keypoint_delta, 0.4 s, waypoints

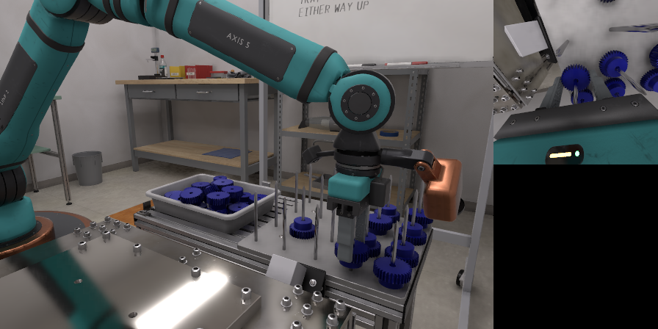R 162 255 475, 0 100 0, 58 0 81, 50. Camera 300, 0 25 97, 100 1 0

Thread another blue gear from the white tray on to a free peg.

R500513500491499488508499512
